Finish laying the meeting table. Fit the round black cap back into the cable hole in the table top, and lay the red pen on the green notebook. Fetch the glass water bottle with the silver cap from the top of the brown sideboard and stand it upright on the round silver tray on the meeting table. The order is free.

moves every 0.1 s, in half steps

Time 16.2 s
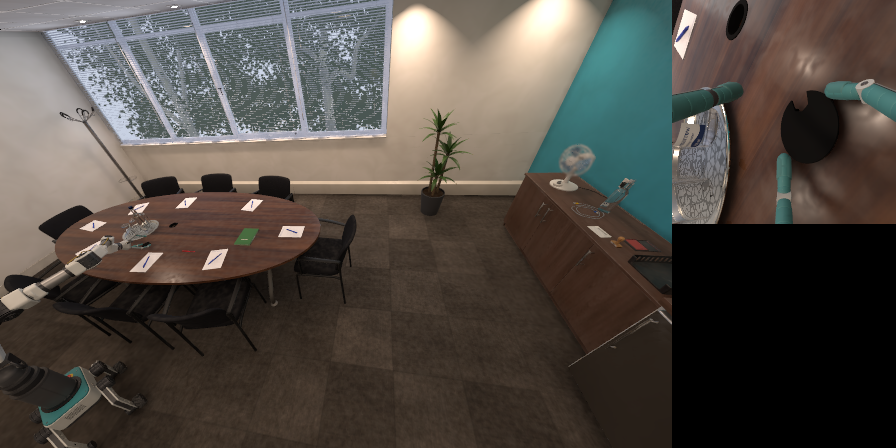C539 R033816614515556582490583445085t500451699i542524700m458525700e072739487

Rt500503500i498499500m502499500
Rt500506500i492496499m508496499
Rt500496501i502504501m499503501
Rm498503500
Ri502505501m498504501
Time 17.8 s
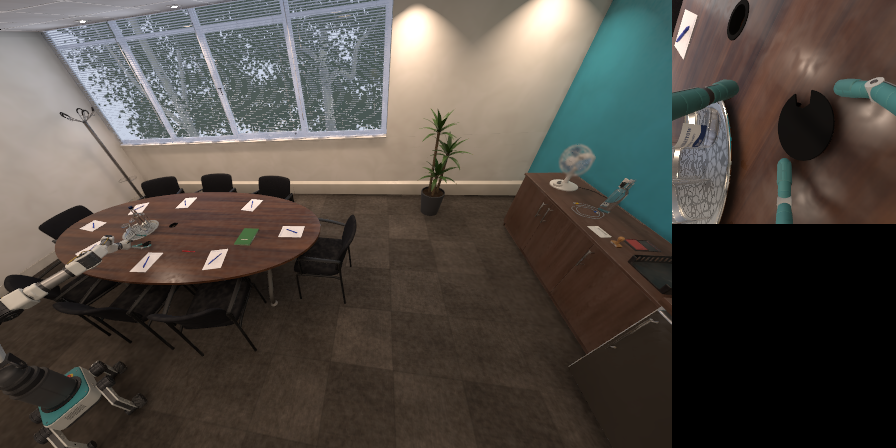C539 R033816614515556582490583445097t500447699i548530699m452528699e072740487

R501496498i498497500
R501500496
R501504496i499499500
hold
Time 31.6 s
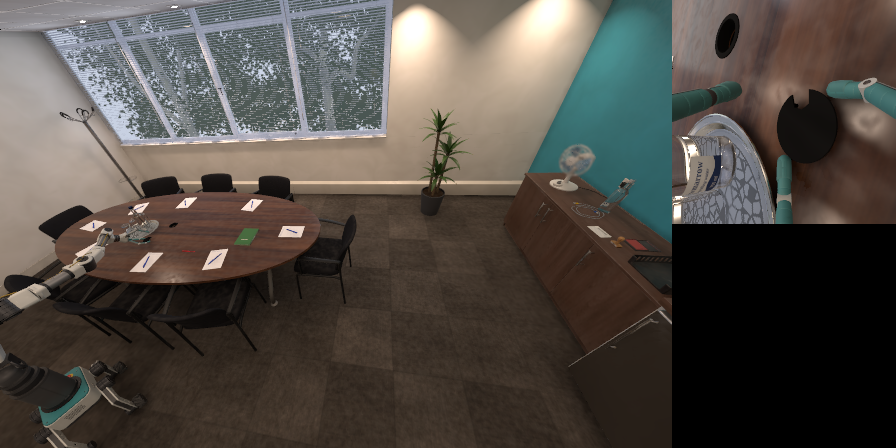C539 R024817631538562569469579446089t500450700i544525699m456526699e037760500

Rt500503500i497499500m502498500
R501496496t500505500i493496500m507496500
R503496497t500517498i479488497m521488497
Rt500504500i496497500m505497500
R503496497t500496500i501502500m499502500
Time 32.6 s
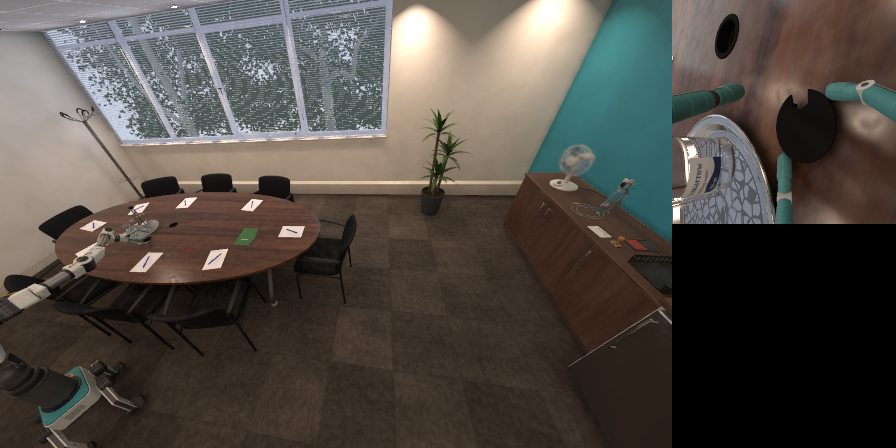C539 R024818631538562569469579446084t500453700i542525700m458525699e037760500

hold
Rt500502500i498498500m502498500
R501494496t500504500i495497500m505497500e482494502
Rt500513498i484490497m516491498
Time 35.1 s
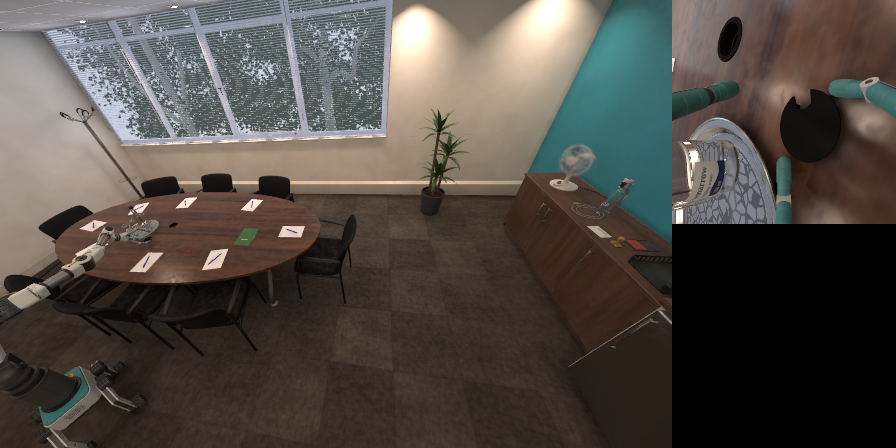C539 R025817632538562569469579446093t500447699i546527700m454527700e036758500

R505498497501498498500t500508500i490494499m510495499
Rt500502500i498499500m502499500
hold
hold
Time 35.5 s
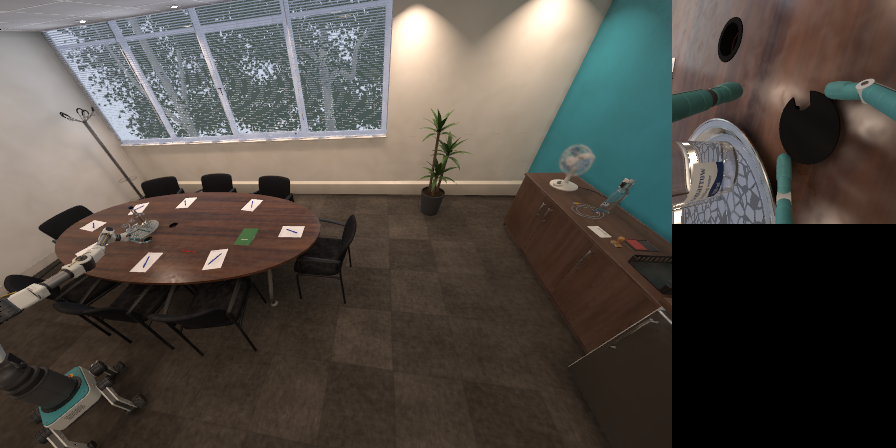C539 R026817633538561569470579446087t500450699i543525700m456525700e037759500

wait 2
R501496496t500503500i498499500m502499500
R501498496t500505500i494497499m506497499
Rt500518498i478487497m522487497
Rt500501500i499499500m502499500
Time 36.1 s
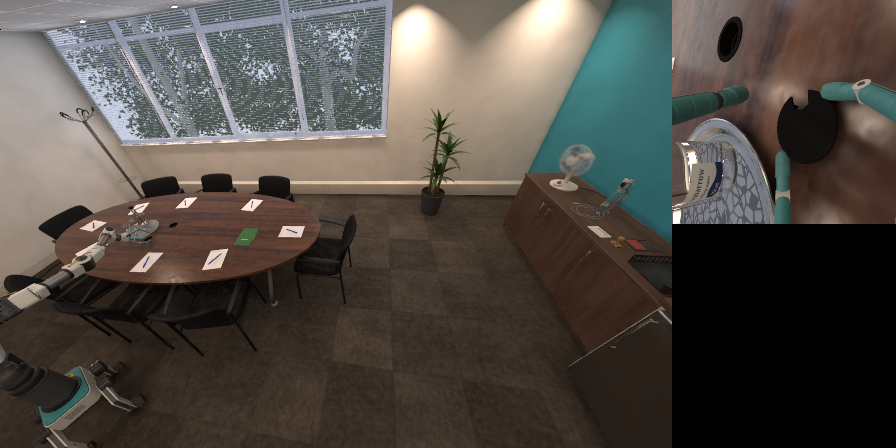C539 R026817633538561569471579446077t500457699i540522699m460522699e036759500

hold
Ri502506500m498505500
Ri502506501m499504500
Ri501505501m500501500
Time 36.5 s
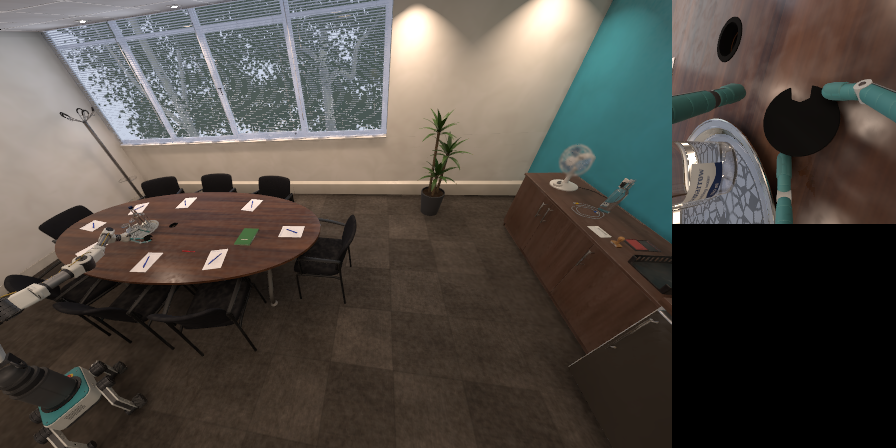C539 R026817633538561569471579446081t500454699i541523699m460524699e036759500

hold
Rm500499500
Ri499499500
Ri499498499
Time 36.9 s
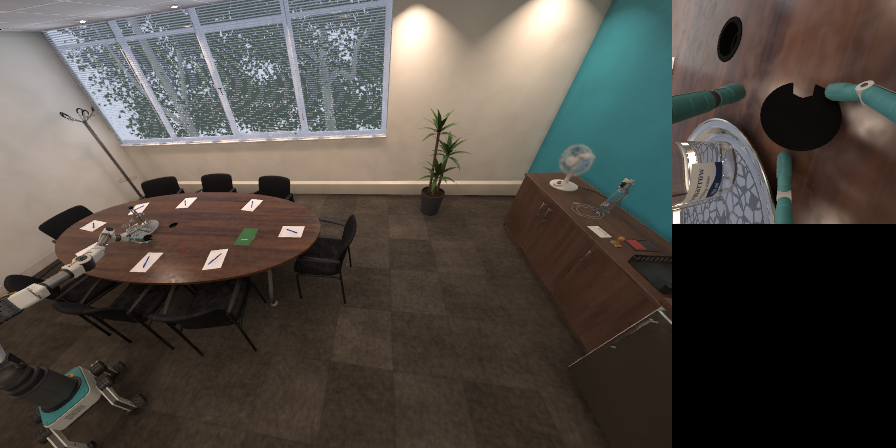C539 R026817633538561569471579446082t500454699i541526700m460524699e036759500

hold
Ri499499500
Ri500499500
hold
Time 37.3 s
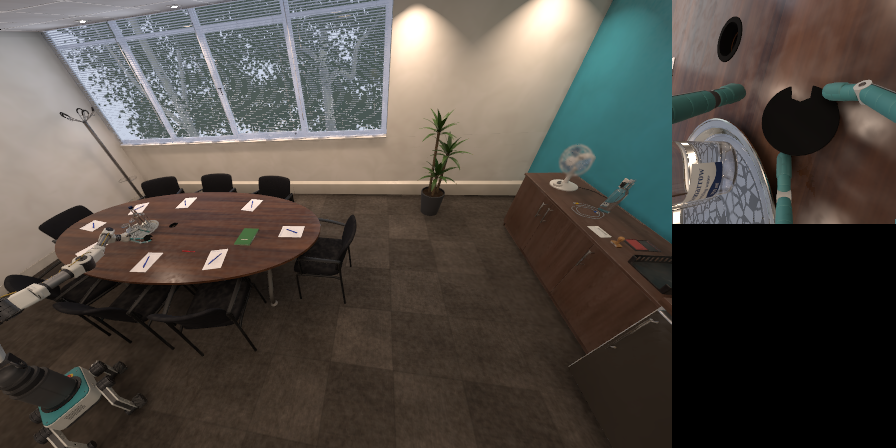C539 R026817633538561569471579446080t500454699i540523699m460523700e036759500

hold
hold
Ri500501500
Rt500499500i501501500m499500500
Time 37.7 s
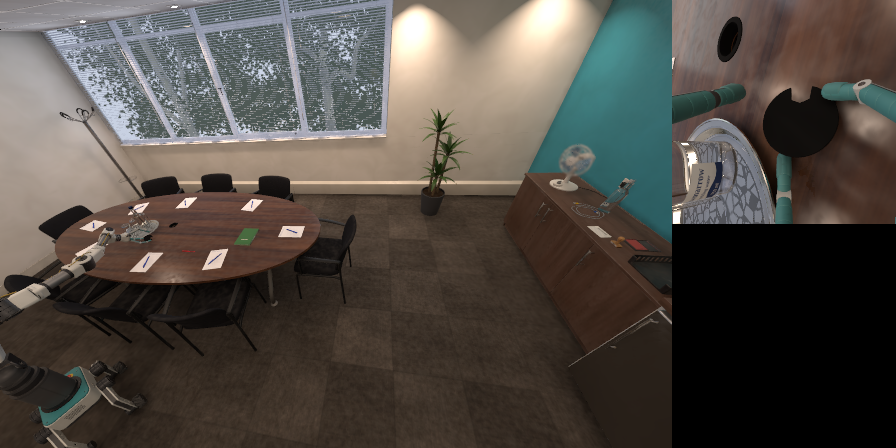C539 R026817633538561569471579446080t500454699i540523699m460523699e036759500

R502494494t500493500i506504500m494503500
R501490496t500488500i510506500m490506500
R501486496i509506500
R501484496
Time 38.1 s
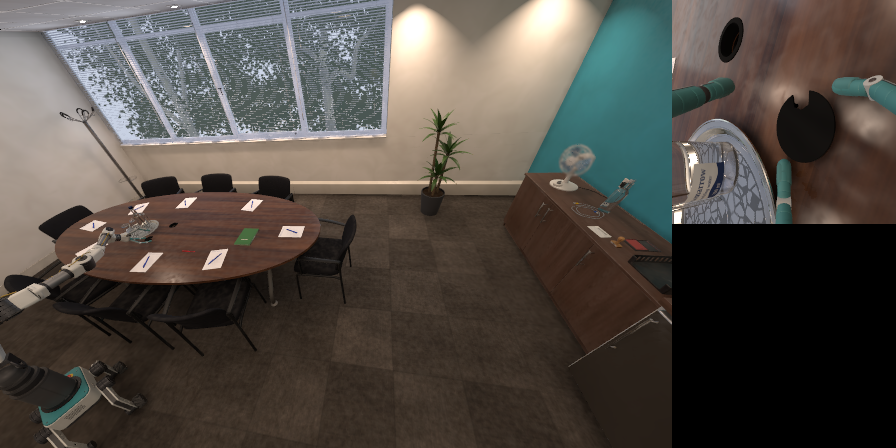C539 R026817633538561569471579446102t500442699i550529699m450529700e036759500

R502470494495498503500
R502454494488496504500
R502438475478492509500
R500430449466488512500
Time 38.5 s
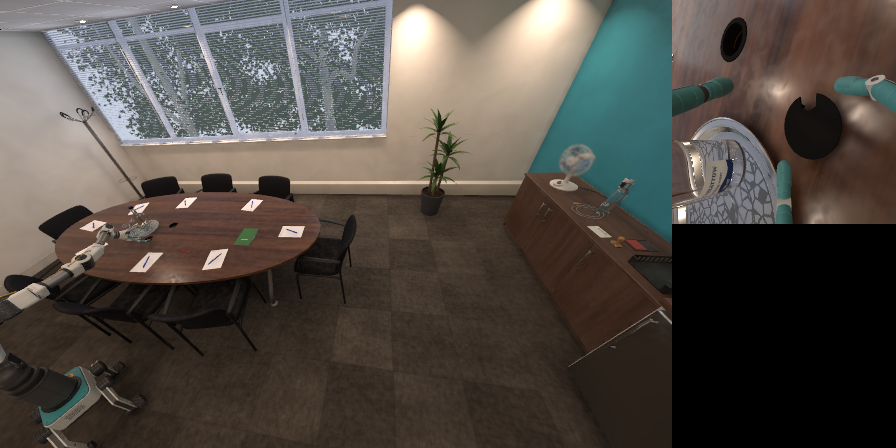C539 R026811631535567565470574440103t500442699i550529699m450529700e037756500

R498440419459484514500
R497458396456482517500
R494478382454482516500
R494490375452482517500
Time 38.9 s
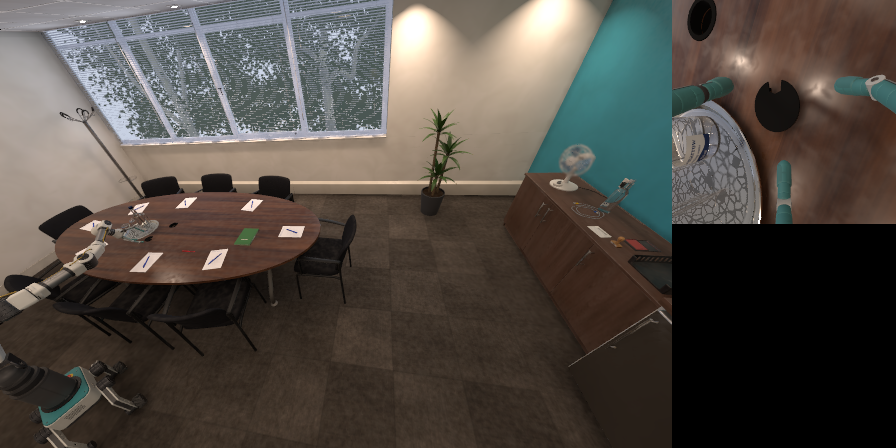C539 R025806619526580554470559425104t500442699i550529699m450529700e048752498

R492496373452482517500
R493498371452482517500
R495500372452482517500
R494500373450482517500
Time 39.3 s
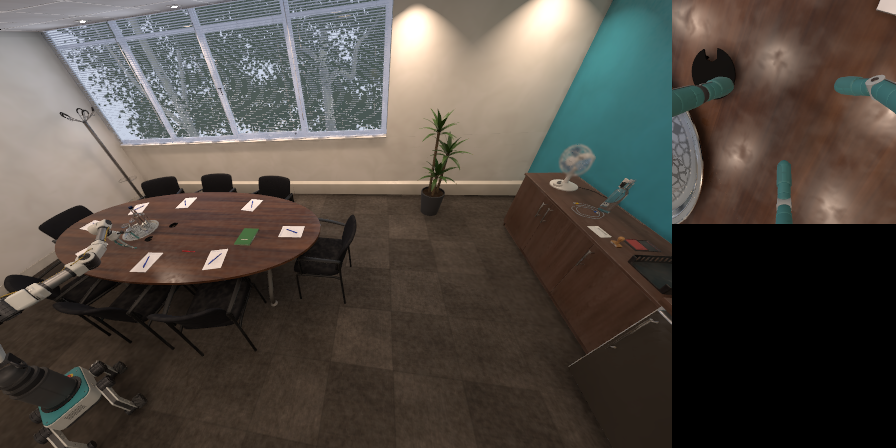C539 R023807597513594532475534410104t500442699i550529699m450529699e057749495

R494502373450482517500
R492502375450482517500
R494502386457484515500
R494500405462486512500
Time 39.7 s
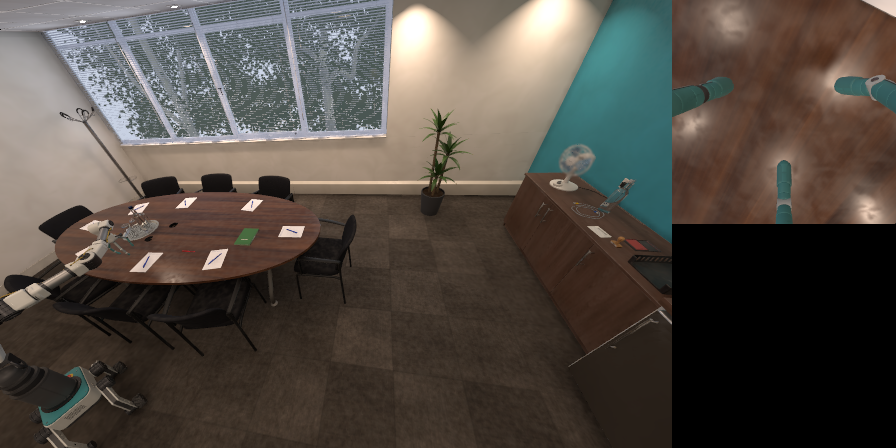C539 R021808579504599512481512403104t500442699i550529699m450529699e063746493

R497500434474492508500
R498500461484496505500
hold
R501498490
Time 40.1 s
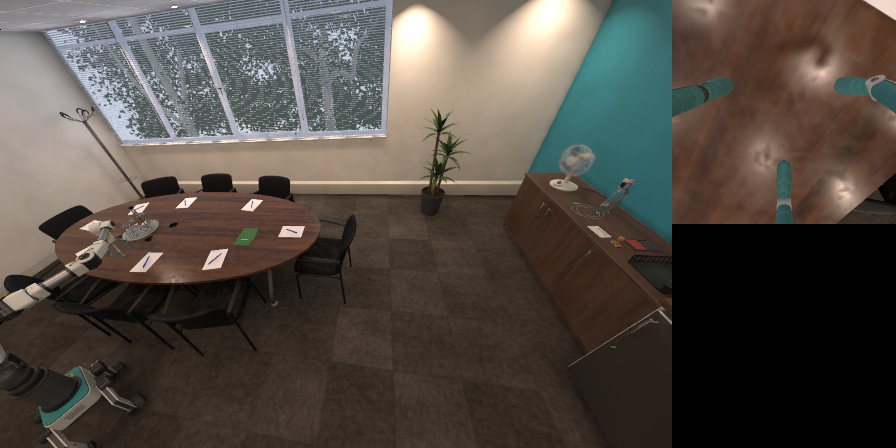C539 R020809571500600501484501401104t500442699i550529699m450529700e065745492

hold
hold
R501496496
hold
hold
R501498498
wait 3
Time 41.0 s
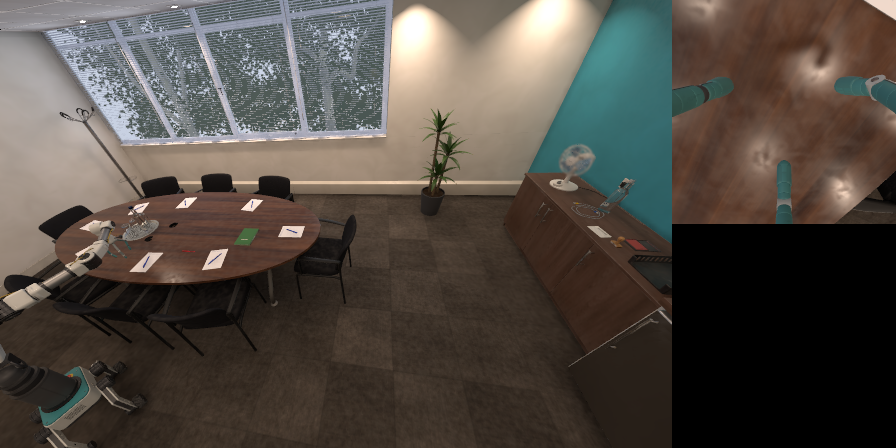C539 R020809571500600500484500401104t500442699i550529699m450529699e064745492

hold
B502496500
B508487500
B515474500
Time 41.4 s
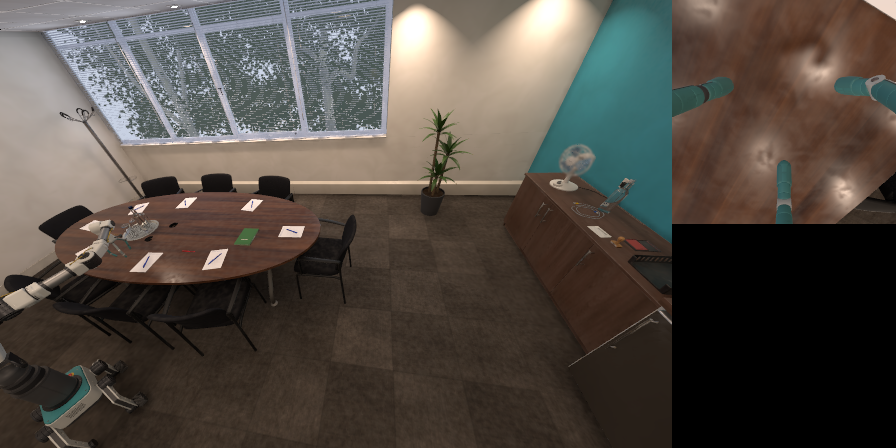C539 R020808573500600501484501401104t500442699i550529699m450529700e064745494

B522462500
B528452500
B532446500
B533444500
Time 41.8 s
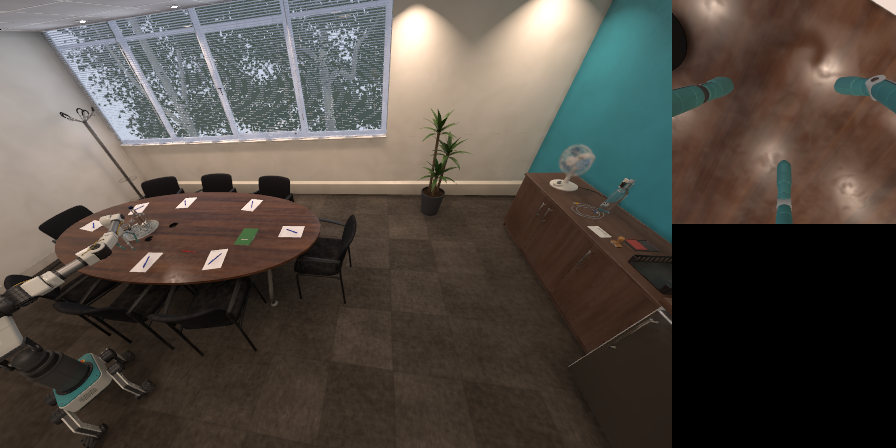C539 R022809597500600500484500401104t500442699i550529699m450529699e065746515

B532445499
B531449499
B527456500
B521466500
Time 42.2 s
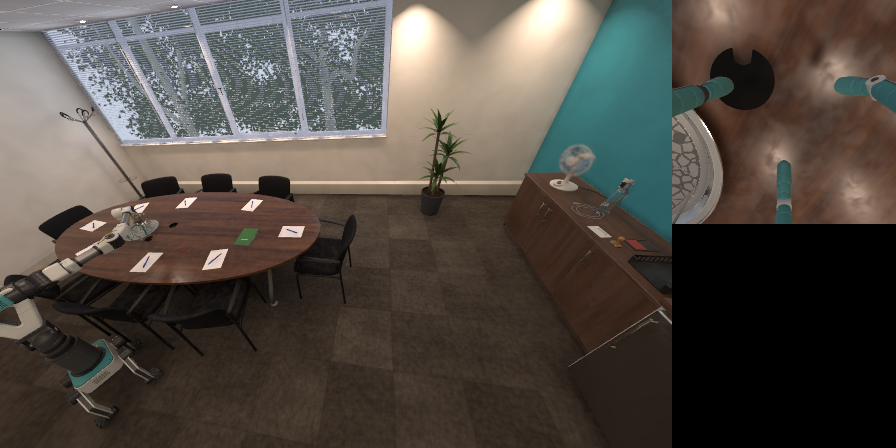C539 R024810619500600499484499401104t500442699i550529699m450529700e067745540

B514477500
R499488489502500501500 B507488500
hold
hold
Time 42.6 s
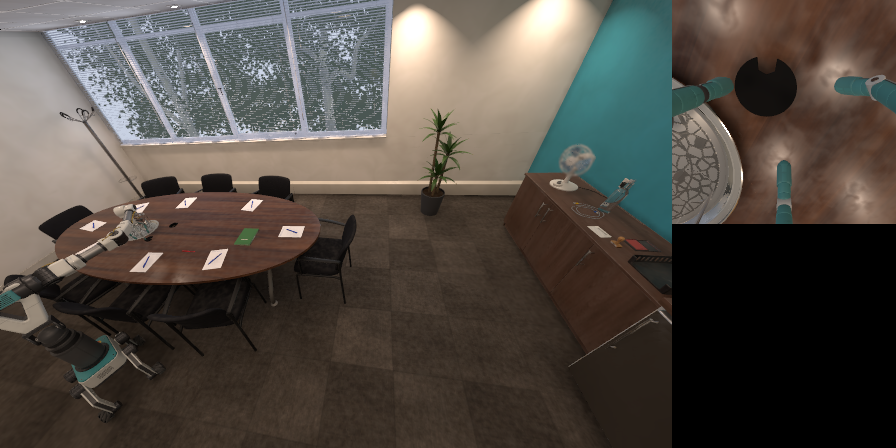C539 R024809625500600500484500401104t500442699i550529699m450529700e069745547

hold
hold
hold
hold
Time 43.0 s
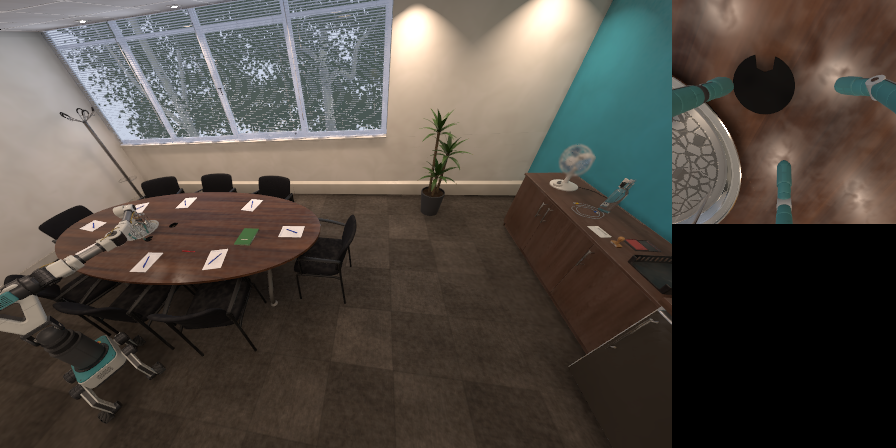C539 R024809625500600500484500401104t500442699i550529699m450529700e068745547

hold
hold
hold
R502514511t500502500i498499500m501499500
R504532525t500506500i495497500m504497500
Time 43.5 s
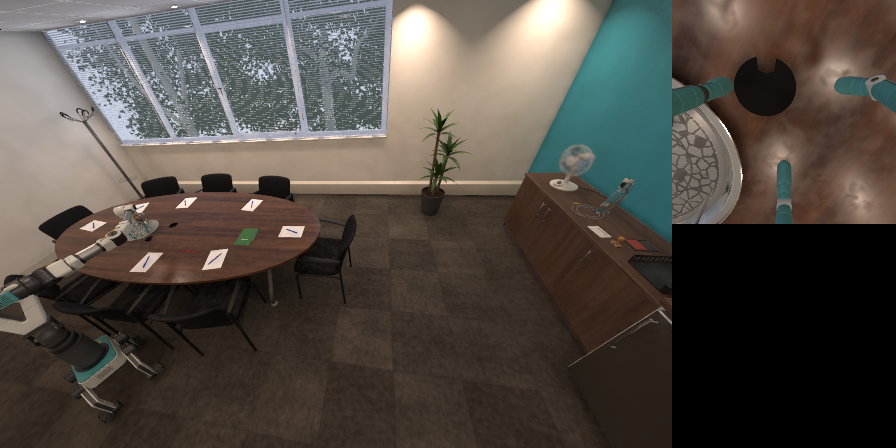C539 R024809626500600500484500401103t500442699i550529699m450529700e068745547

R506546534
R504552531t500506500i495497500m504498500
R504546520t500504500i495497500m505498500
R503540510t500515499i481489498m519489498
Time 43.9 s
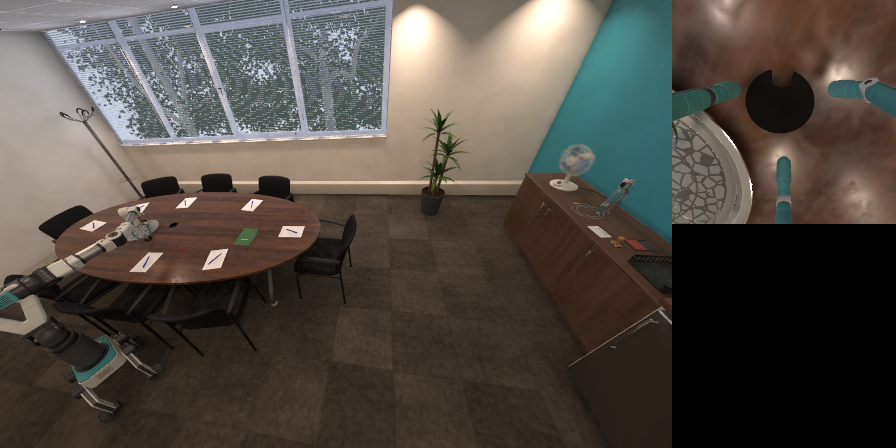C539 R024816630499600500484499401091t500449699i545526699m454526699e063749549

R502534501t500504500i496497500m504498500
R501526498t500497500i504502500m497502500
R499518496
hold
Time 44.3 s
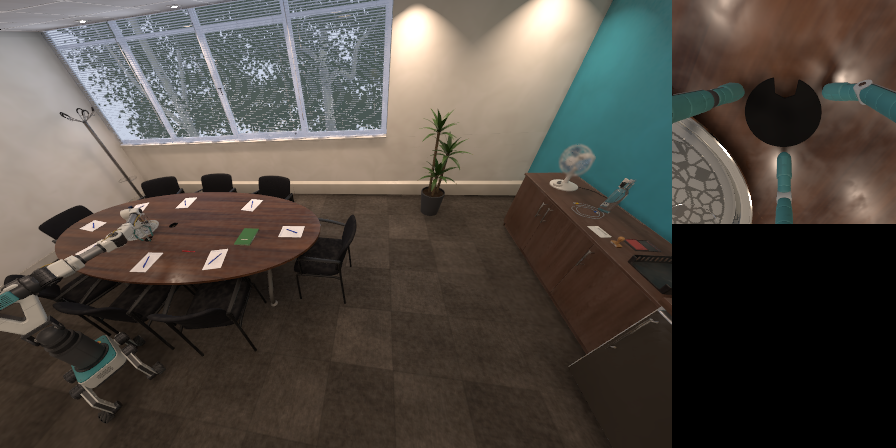C539 R025822631500600500484500401084t500451699i542524699m458525699e063751549

hold
hold
hold
R503496497t500505500i495498500m504497500
hold
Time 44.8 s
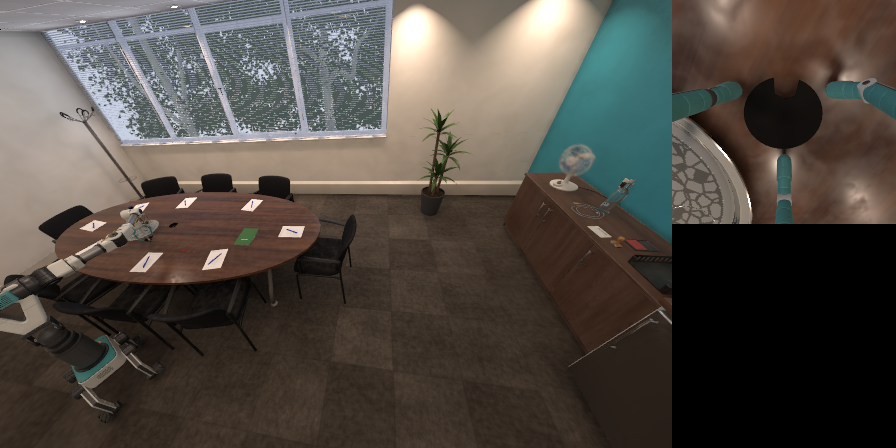C539 R025823631500600500484500401086t500451699i543525699m457525699e063751549

Rt500505500m504497500
R503496497t500505500i496497500m504498500
Rt500500501i500499500m501500500
Rt500505500i494496500m506497500
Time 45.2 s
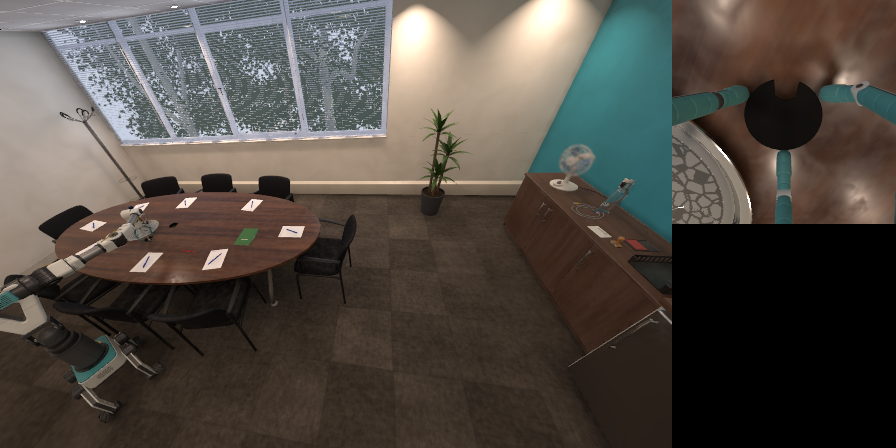C539 R025823632500600500484500401074t500457699i538522699m462522699e063751549

Rt500502500i498499500m502499500
Rt500503500i496498500m504498500
Ri500500501m501500500
hold
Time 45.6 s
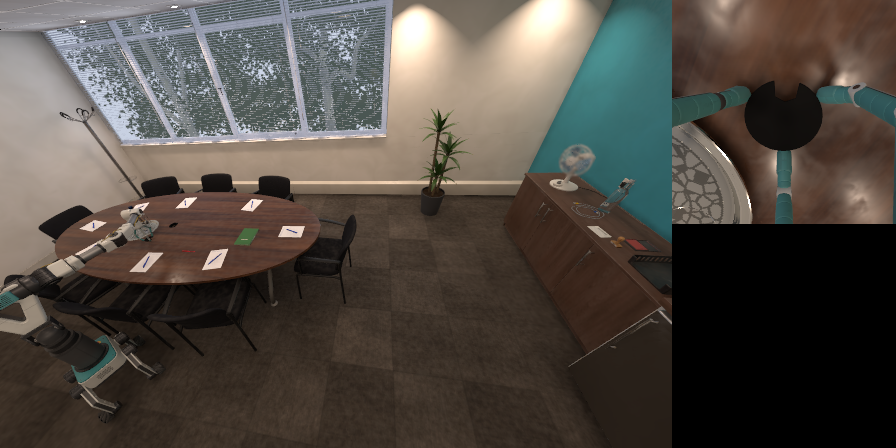C539 R025823632500600500484500401069t500459700i535520699m464521699e063751549

Rm500499500
hold
hold
R501496498t500504499i495497499m505497499
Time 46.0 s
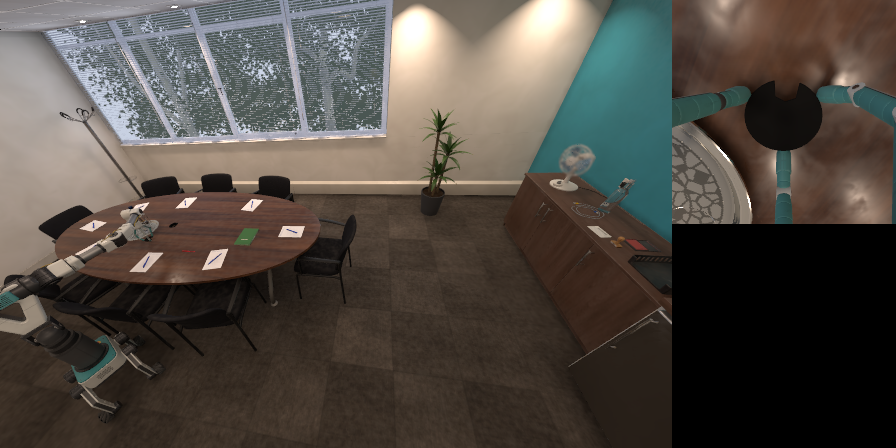C539 R025822632500600500484500401070t500459700i535520700m464520699e063751549

R501494498t500507499i492495498m508496499
R499490497t500506499
R499486496t500506499i493496499m507496499
R499480496t500504500
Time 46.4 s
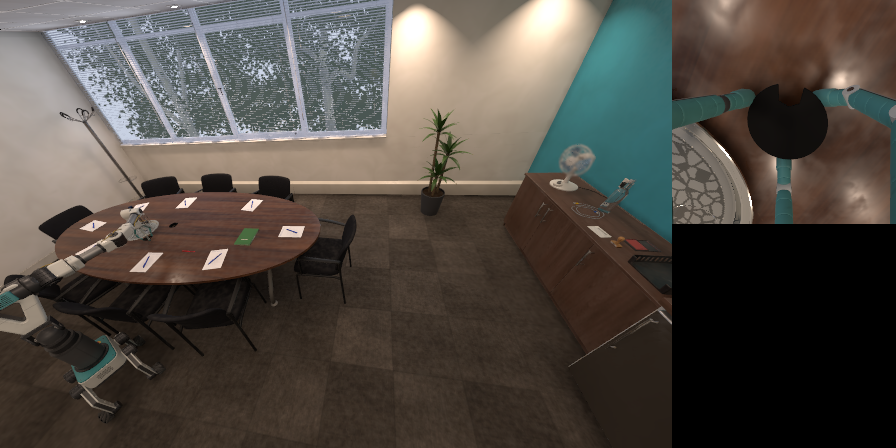C539 R025822632500600500484500401057t500464699i530517699m470517699e063751549

R501476496t500503500i497499500m503498500
R501478496t500498501i502501501m498501501
Ri504502501m497502501
Rt500497500m497502500
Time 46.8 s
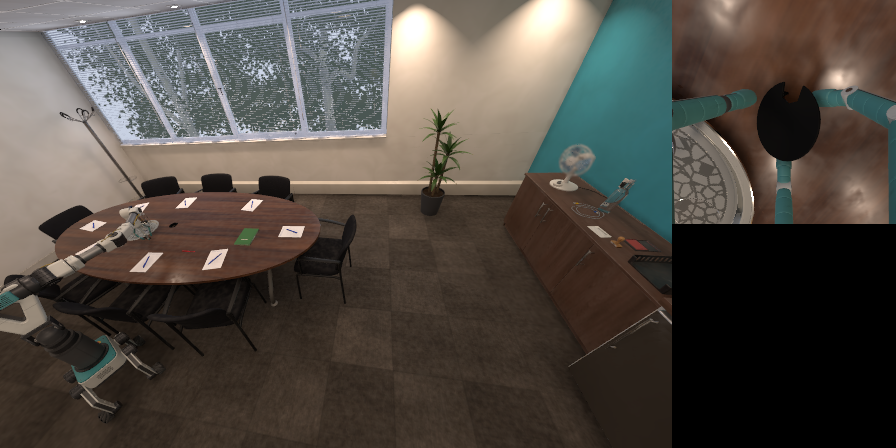C539 R025819632500600500484500401058t500464699i530517699m470517699e063750549

Rt500498500i503502500m497502500
Rt500497500i503502500m496502500
hold
Ri502501500
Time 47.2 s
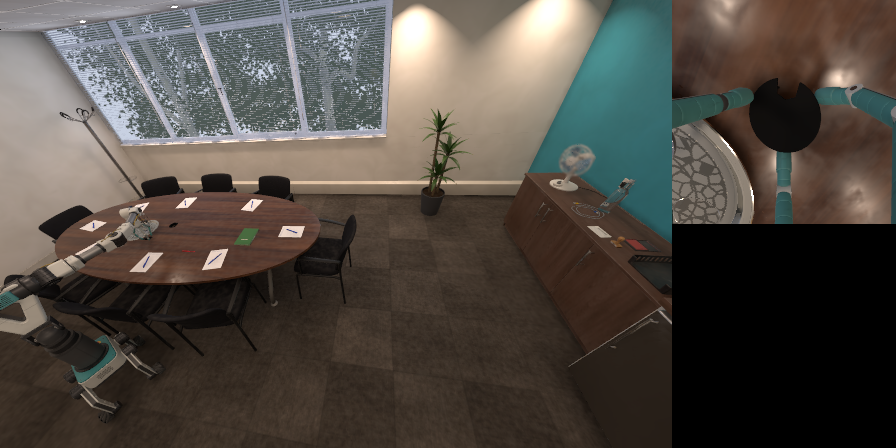C539 R025819632500600500484500401064t500461699i533519699m466519699e063750549

hold
Rt500497500i503502500m498501500
R500502494t500491500i507504500m493504500
R498508493t500490500i508505500m492505500
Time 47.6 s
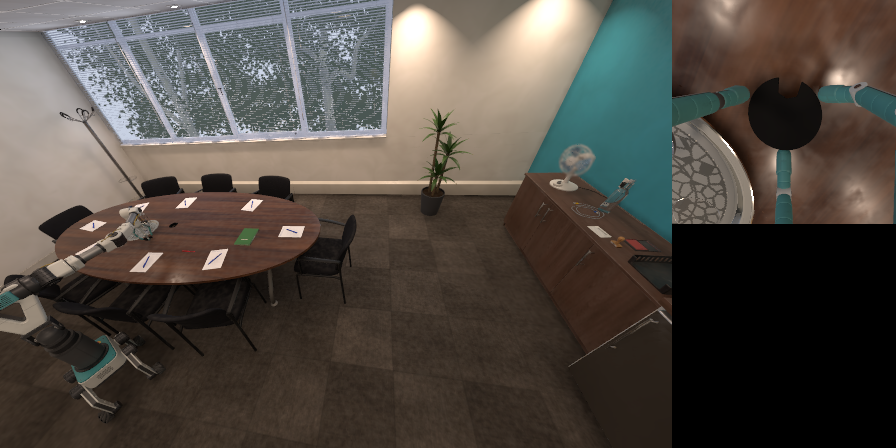C539 R025819632500600500484500401076t500455699i538522699m462522699e063750549

R498510493
R500510494i503502500
R502508494
R501504496
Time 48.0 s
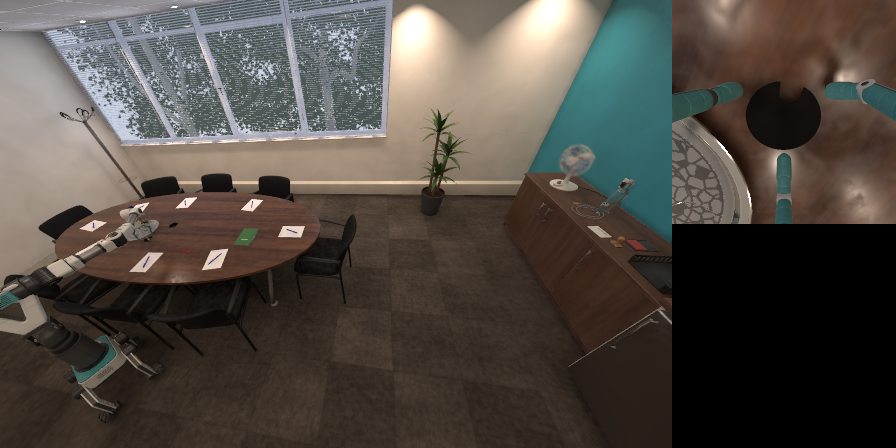C539 R025821631500600500484500401085t500451699i542525699m458524699e063750549

hold
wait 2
R497498495t500503500i498498500m502498500
R496498494t500505500i496497500m504497500
R494498494t500505500
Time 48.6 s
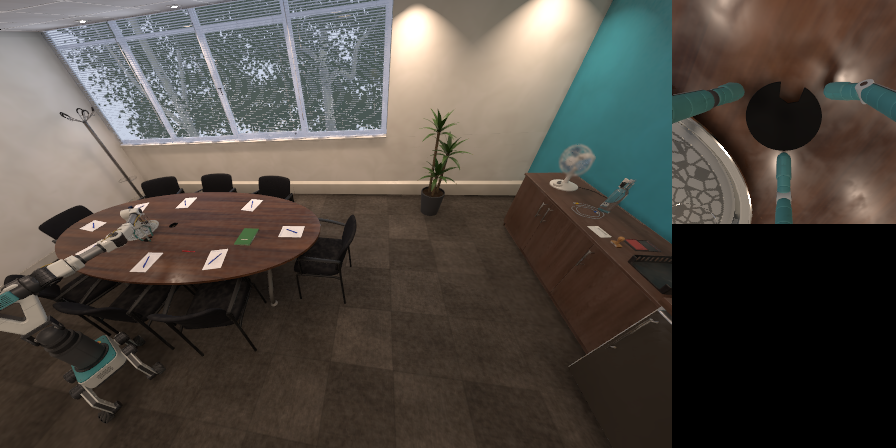C539 R024822631500600500484500401081t500453699i541523699m459523699e063750549

Rt500505500i496498500m504498500
Rt500501500i498499500m502499500
Rt500506499i493496499m507496499
Rt500502500i498499500m502499500
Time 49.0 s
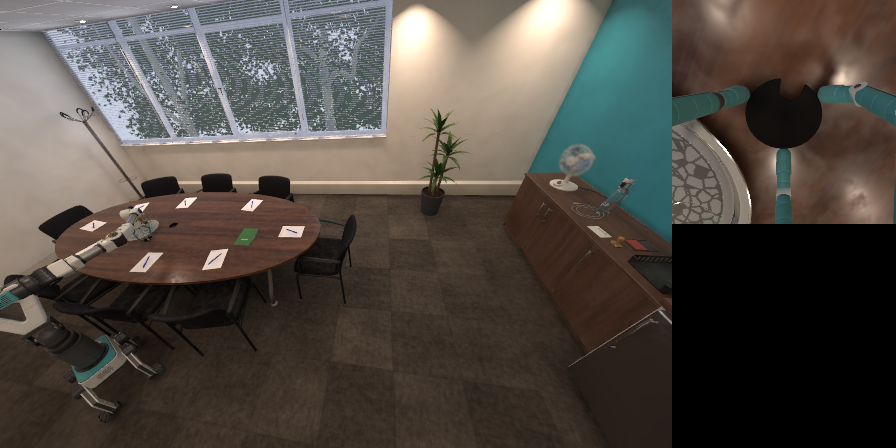C539 R024822631500600500484500401069t500458699i536520699m464520699e063750549

R501496496t500504500i496498500m504498500
Rt500505500i493496500m506497500
Ri493496499
Rt500506499i492495499m507496499
Rt500504499i495497499m505497499
Rt500503500i496497500m504498500
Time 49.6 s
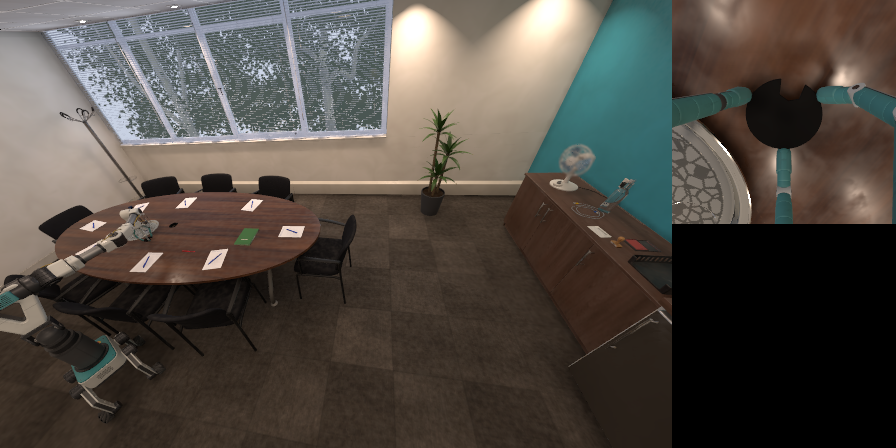C539 R024822631500600500484500401068t500459699i535520699m465520699e063750549

Rt500502500i497498500m503498500
R501494496
R501486496504500499500
R503474497509500499500t500502500i497498499m503499499
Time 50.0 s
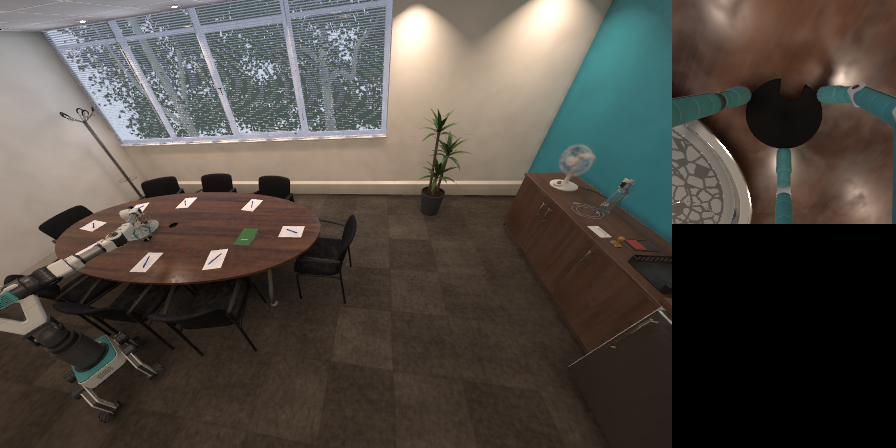C539 R024821631500600501484501401069t500459699i535521700m465520700e063750549

R510456508518498498500
R523444520527498496500
R539452541532498494500t500504499i495497499m504497499
R551466555535500495500t500505499i493496499m506496499
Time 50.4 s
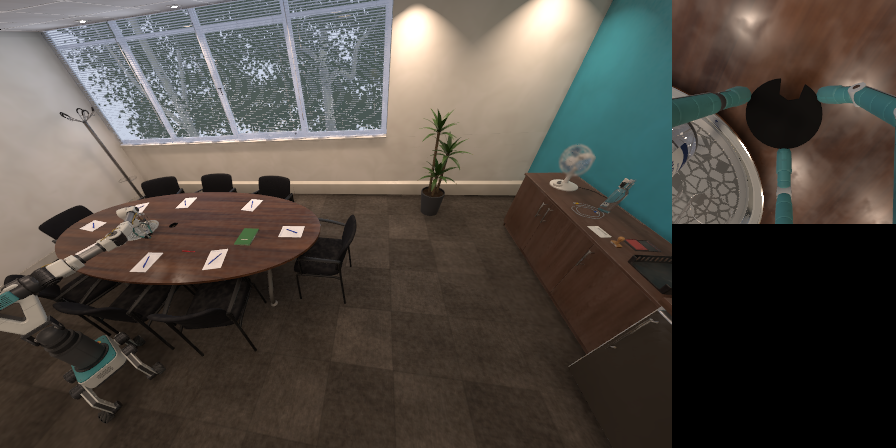C539 R028814636502599513485513402068t500459699i535521699m465520699e068746547

R560482567535498495500t500506499m507496499
R562490572537498496500
R565492575537498496500t500504500i494496500m506497500
R565494575538500494500t500503500i495497500m505497500
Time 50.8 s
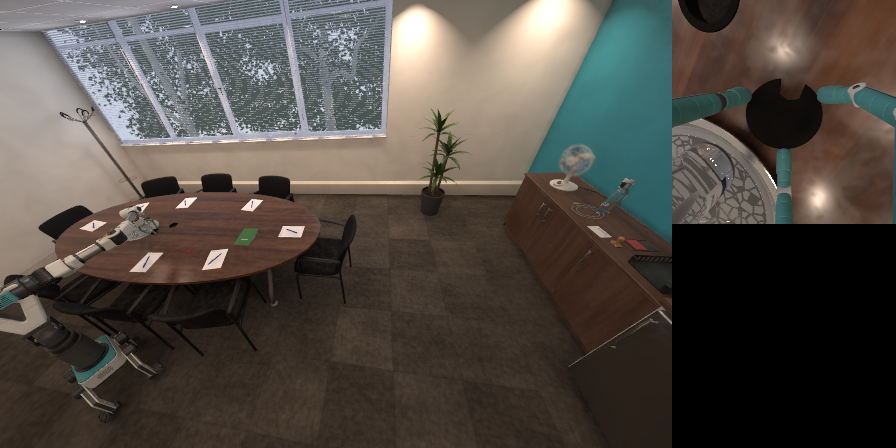C539 R037813648504595531486532406068t500460699i535521700m465520699e073741544

R565494575538500494500i496497500m504498500
R562494572536500493500t500502500i497498499m503498500
R552496560531498496500m502499500
R538494544522498497500t500501500i498499499
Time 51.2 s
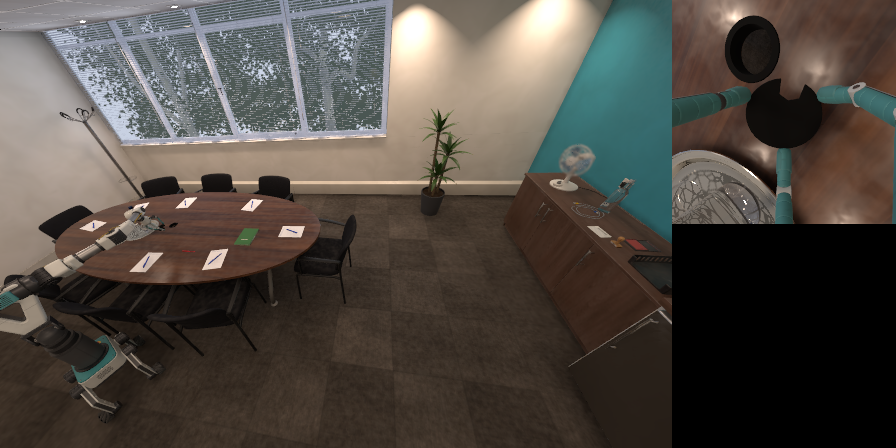C539 R046813660507588547488548413069t500459699i536521699m465520700e075739542

R523496525
Rt500503499i496498499m504498499
R506496502504500499500t500504499i494496499m505497499
Rt500505499i493496499m506496498
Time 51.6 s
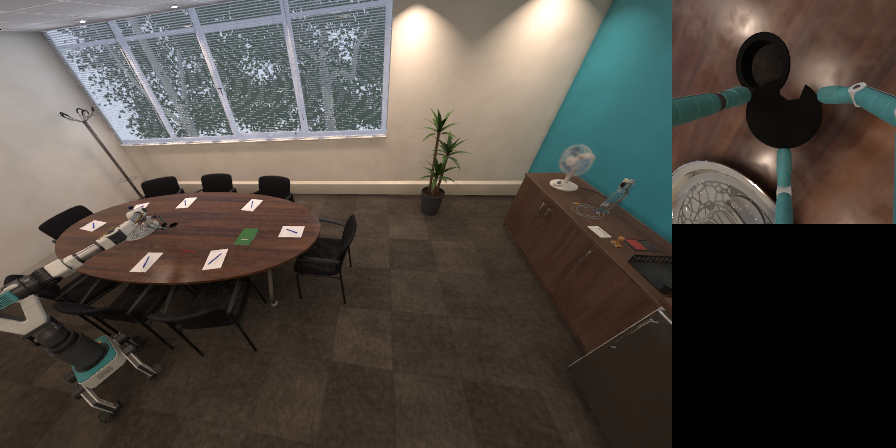C539 R048812663507586551488551415069t500459699i535521699m465520699e076738542

Rm506496499
hold
R501496498
R504498508t500504500i494496500
R509498522
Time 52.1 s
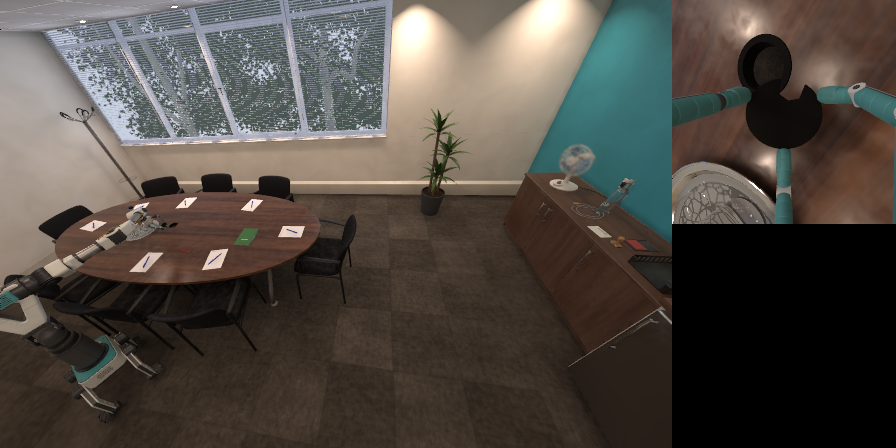C539 R048812663507585551488552415068t500459699i535521699m465520699e076738542

R515500543i495497500m505497500
R522502560t500503500i496497499m504498500
R523504563500502500500i497498499m503499500
R522506558t500502500
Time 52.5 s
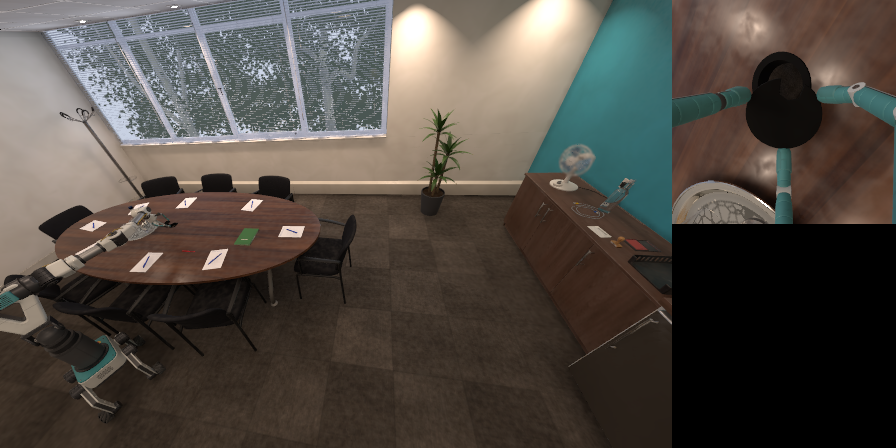C539 R052813673507586551488552415069t500459699i536520699m465520700e069746546

R518508546i498499500m502499500
R514508532t500501500
R508512520t500502500
R505512510i496497499m503498499
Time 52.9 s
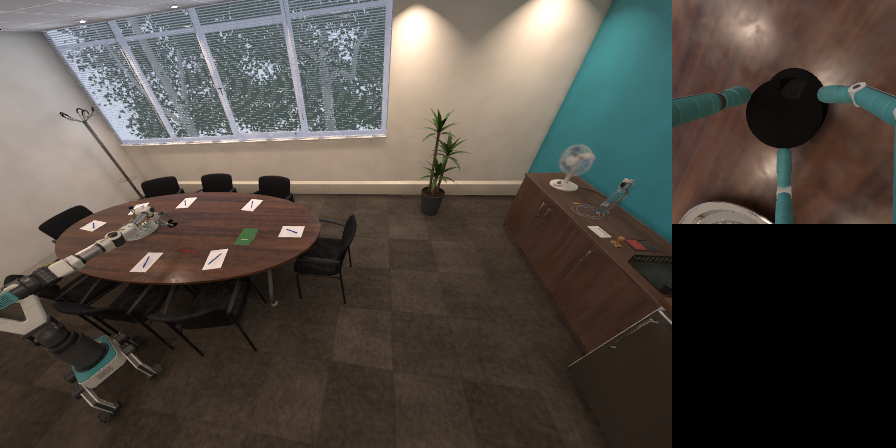C539 R054814679507586551488551415069t500459700i536521700m465521700e058751551

R504512501t500503499i495497499m504497499
R503512497
R502510494i497498500m503498500
R500510494i496498499m504498499
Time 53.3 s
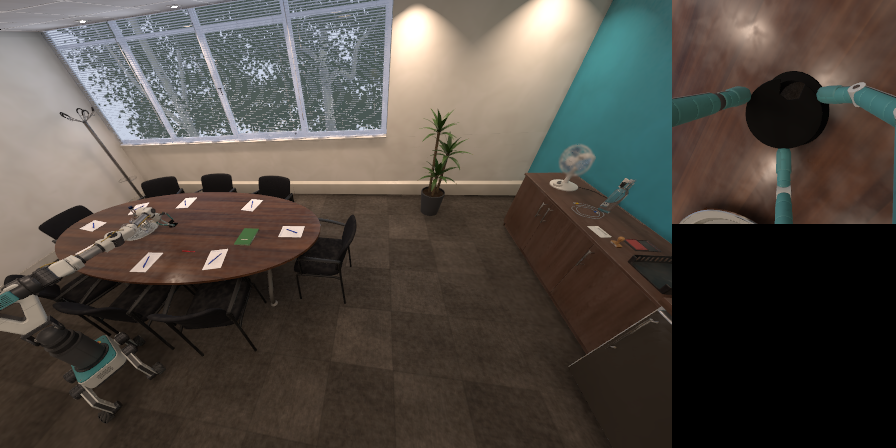C539 R054817680508586551488551415069t500459699i535520699m465520699e055752552

R499508491t500505500i494496499m506497499
R501506492500500500500i492496499m507496499
Ri493496499
Ri494497499m506497499
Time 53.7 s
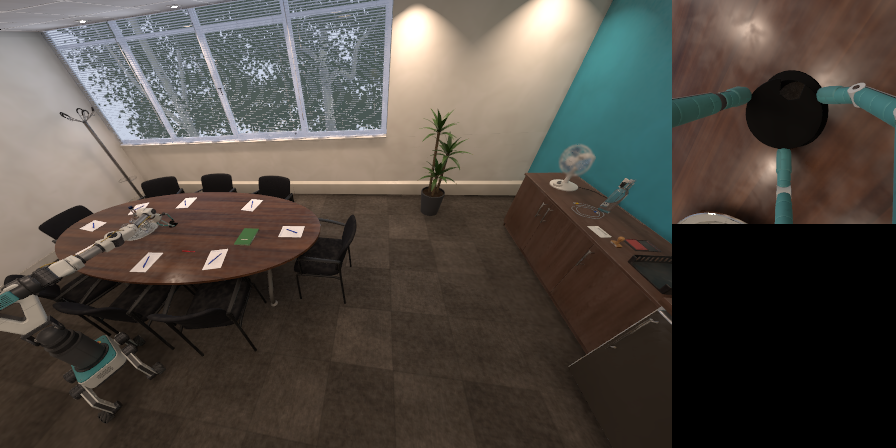C539 R054819680508586551488551415068t500459699i535521699m465520699e054752552

Rt500503500i496497500m504498500
Rt500502500i497498500m503498500
Ri498498500m502499500
Rt500501500
Ri498499500m502499500
Rm501499500
R499496489m502499500
R500494487t500502499i497498499m503498499
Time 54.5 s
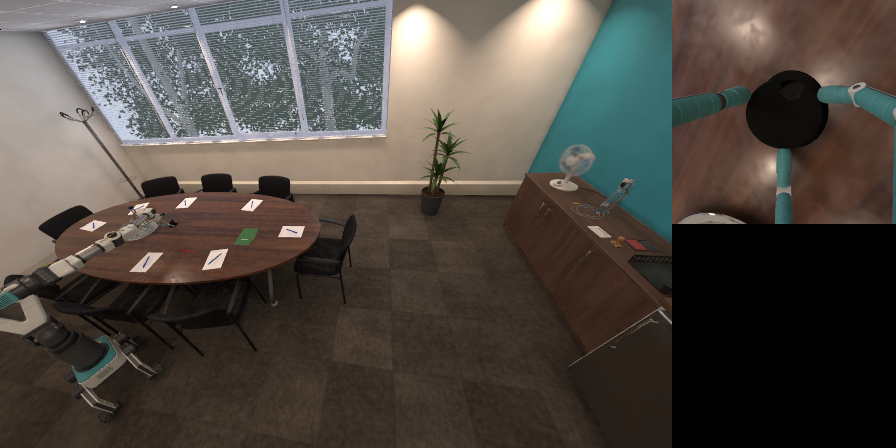C539 R054819680508586551488551415069t500459700i536521700m465520700e054752552

Rt500503499i496497499
hold
Rt500505500i494496499m506497499
Ri493496499m507496499
